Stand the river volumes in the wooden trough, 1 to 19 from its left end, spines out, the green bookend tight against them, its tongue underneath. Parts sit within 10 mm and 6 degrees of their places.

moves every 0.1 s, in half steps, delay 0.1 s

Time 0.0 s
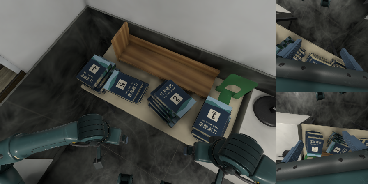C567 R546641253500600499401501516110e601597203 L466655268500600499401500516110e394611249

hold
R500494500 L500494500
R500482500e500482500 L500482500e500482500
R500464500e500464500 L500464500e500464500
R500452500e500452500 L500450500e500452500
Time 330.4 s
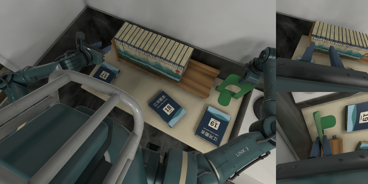C567 R619689339500600500453500412002e593628269 L454650371540552576589500453041e361643324

hold
hold
R500480500
R498458500
R495430495
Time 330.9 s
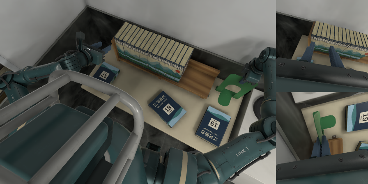C567 R619688339500600500453500412002e593627269 L454650371540552576589500454041e361643324

R491414487
R492406483
R487412484500504500500
R481428487500514500500
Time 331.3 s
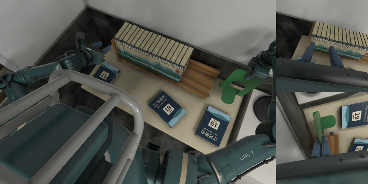C567 R617670336500600500453500412002e594620265 L454650371540552576589500453041e361643324

R469444492500524500500e503476486
R458466496500536500500e503484486
R449482499500546500500e503492488
R444494502500554500500e502502490
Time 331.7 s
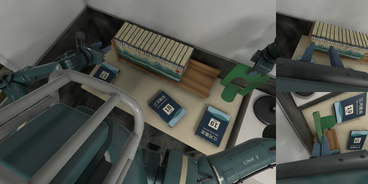C567 R610660335501600500436500423002e595617262 L454650371540552576589500454041e361643324

R441496504500558500500e501500496
R439498503500558502500e500498500
R439498503500558502500
R440498508500558500500
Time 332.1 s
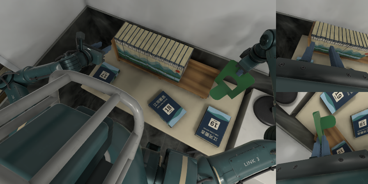C567 R598660335500600500411500455002e595617262 L454650371540552576589500454041e361643324

R446504511500558500500
R451510523500558500500
R457514532500558500500
R463518542500558500500
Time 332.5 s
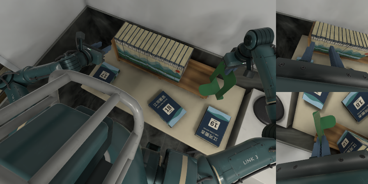C567 R587662339500600500400500496002e594618266 L454650371540552576589500454041e361643324

R465522547501558502500e480498540
R467526549502556500500e477500544
R469526548500550500500
R466532545500538500500
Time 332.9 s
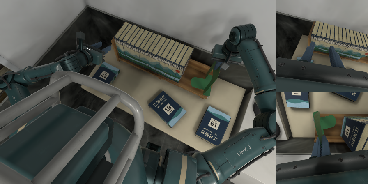C567 R581666347500600500405500531002e590618273 L454650371539552576589500453041e361644324

R468536537500524500500
R480524522
R492506508500504500500
hold
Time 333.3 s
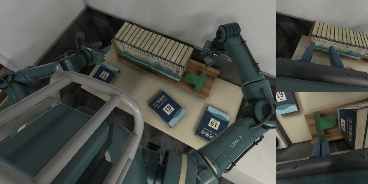C567 R574673355500600500413500549002e585621281 L454650371540552576589500454041e361644324

hold
R500498500
hold
R502506507
R504518517496498501500
R505524522495498503500
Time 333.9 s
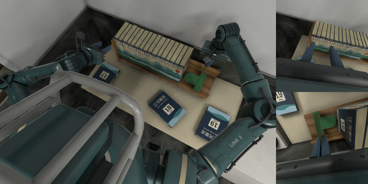C567 R575674356500600500413500550002e584622283 L454650371540552576589500453041e361644324

R502520515
R501512504
R500504498
hold
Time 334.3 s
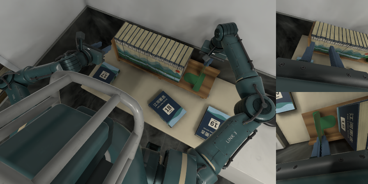C567 R575677358499600498413500549002e582623285 L454650371540552576589500454041e361644324

hold
hold
R502506500500500500528
hold
R500504500
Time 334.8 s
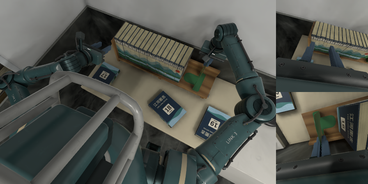C567 R575678358499600498413500549009e583623285 L454650371540552576589500453041e361644324

hold
hold
hold
R500478500
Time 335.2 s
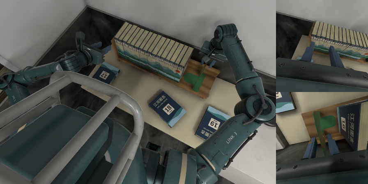C567 R575678358499600498413500549030e583623285 L454650371540552576589500454041e361644324

R501442502
R501412502500500500532
R500404502
R500424500
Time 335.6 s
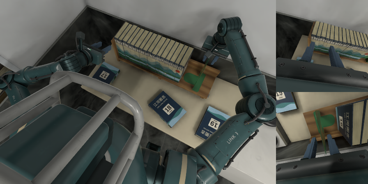C567 R575668359499600498413500549031e582619285 L454650371540552576589500454041e361644324

R500462500
hold
hold
hold
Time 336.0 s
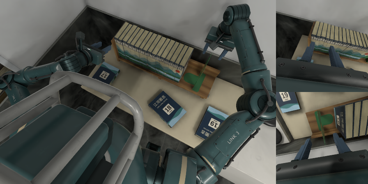C567 R575658359499600498413500549062e581615286 L454650371540552576589500454041e361644324

hold
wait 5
R483484494505482487500e508482485 L540508512500498500500
R464468489513464472500 L580518524500496500500
R452460486517454467500 L602522530498496500500
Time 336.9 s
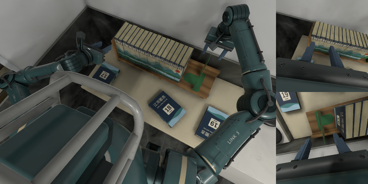C567 R573656358505600501409504541062e582612284 L459651372539552576589500454041e370648330

R450464485517454467500 L600522529500494500500
R450474487517454465500 L600520529500494500500
R450490487517454465500 L600520529500494500500
R449508489515454467500 L600520529500496500500
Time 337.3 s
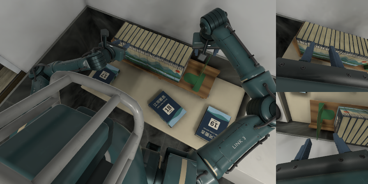C567 R563650355526595519404525512062e584609280 L480656379536553577591500458041e393653339

R449526489515454467500 L600522529500496500500
R447544491517454467500e505506495 L600522529500496500500
R447556489517454467500 L592520527500496500500
R447562489517456467500 L560510517
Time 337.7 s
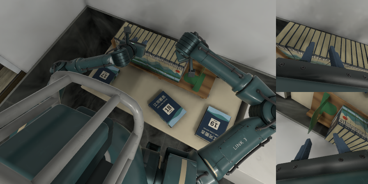C567 R553655353538585538411545488062e585610279 L498660384533553578592500460041e408654342

R443566490517454467500 L523504506
R440566491517454467500
R441564489515454467500
R441566489515454467500
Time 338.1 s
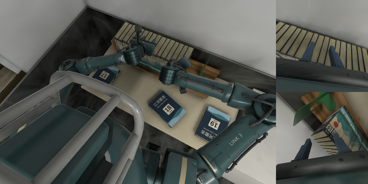C567 R540670350539567563436569467062e583617284 L506661386533553578592500461041e416654342

R441566489517454467500e473534534
R439566489517454467500e468536537
R437562488517454467500e463538540
R436564486517454465500e462546538 Le500494500
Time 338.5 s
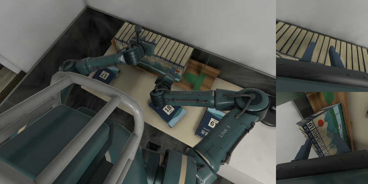C567 R527683348530550581467585459062e576624291 L506661387533553578592500461041e416654342

R439562487517456467500e471562524
R461540490511472480500e488550507
R486514497
hold
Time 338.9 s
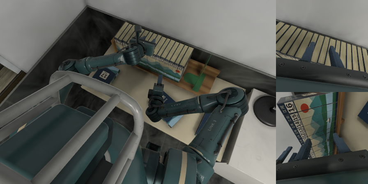C567 R517693345516538591493593463062e572633294 L506661387533553578592500461041e416654342

hold
hold
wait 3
B499501499
B498504498
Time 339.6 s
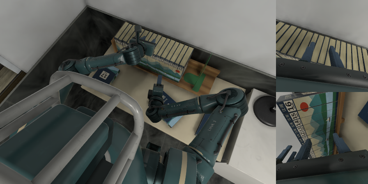C567 R517693345516538591493593463062e573633294 L506661387533553578592500461041e416654342

B496508496
B494513494
B491518492
R500498500 L498500500 B489523491
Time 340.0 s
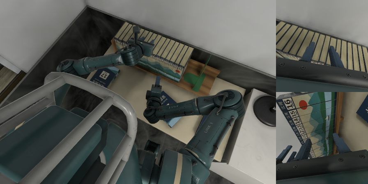C567 R514693344517538591492593463062e568633292 L503661385534553578592500460041e412654342

B488527489
B487530487
B486533486
B484535485
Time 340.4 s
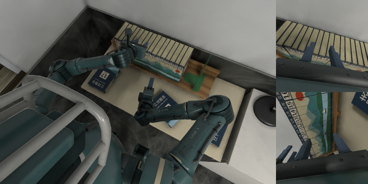C567 R504693340521538590491593463062e557633286 L494661382537553577590500456041e402654343

B483537484
B483538483
B483539483
B483539483
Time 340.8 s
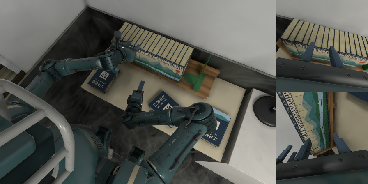C567 R492693337525538589489593464062e542633280 L484661379540553575588500452041e390654344

B482540483
B483538483
B483537484
B485534485
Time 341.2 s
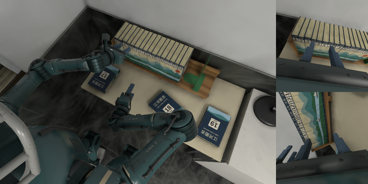C567 R479693333529538588488593464062e526633274 L473661376544553573585500448041e377654345

B486532486
B487529487
B488525489
B490521491
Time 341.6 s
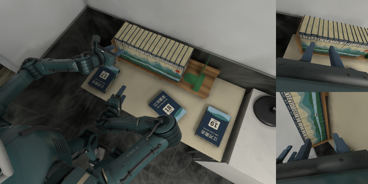C567 R469693331533538587486593465062e514633271 L465661374547553571583500445041e368654347

B492517493
B494513494
B497508496
hold
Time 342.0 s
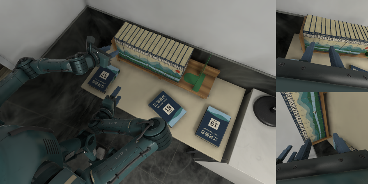C567 R464693330534538586486593465062e508633269 L461661373548553570582500443041e364654348

hold
hold
R500500500
hold
hold
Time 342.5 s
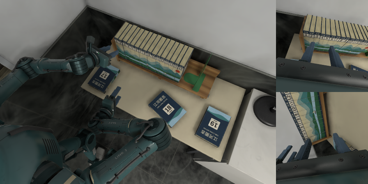C567 R464693330534538586486593465062e508633269 L461661373548553570582500443041e364654348

hold
R467510525498496500500e486528513
R436520548498490501500e465544530
R421526560498488501500e451540545
R421526560498486500500e444526550
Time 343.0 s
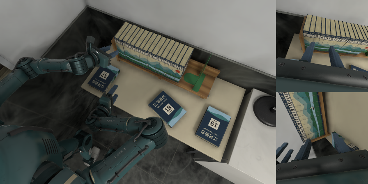C567 R456696337530539587487592463062e502639274 L461661373548553570582500443041e364654348

R419526560498486500500e440524549
R419524558498486501500e439520544
R419526558498488501500e440518541
R421524560496488501500e437516538
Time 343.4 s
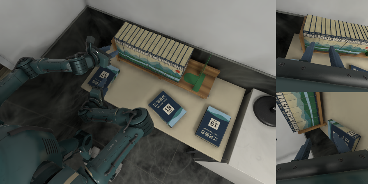C567 R441701348523540589490592461062e493643282 L461661373548553570582500443041e364654348

R421526558496486501500e436518533
R427524554498488501500e439516528
R452514533
R483504512500496500500
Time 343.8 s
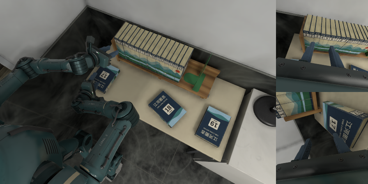C567 R425706360516542589493591459062e479647289 L461661373548553570582500443041e364654348

R498500501
hold
R501504502
R512530517500494500500e502506492
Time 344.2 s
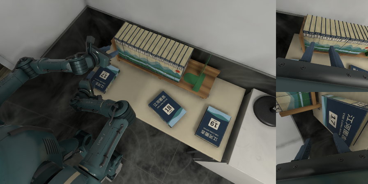C567 R423706361514542590493591459062e477647290 L461661373548553570582500443041e364654348

R523556531500488500500e501514490
R519558523500490500500
R506544508
R498522500
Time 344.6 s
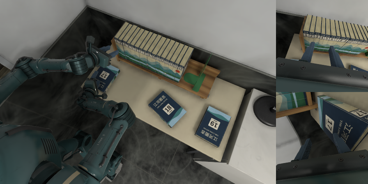C567 R426715366509542590496591458062e477650288 L461661373548553570582500443041e363653348

hold
hold
hold
R489510479
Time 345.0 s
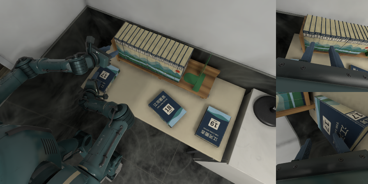C567 R426717366509541591496591459060e476651288 L461661373548553570582500443041e363653348

R477510459
R471510445
R471510445e496508499
R471510445
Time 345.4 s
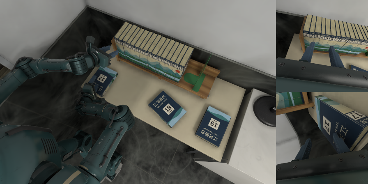C567 R422716358509541591496591460060e476653287 L461661373548553570582500443041e363653348

R472506449
R480490466
R486474480
R473472475
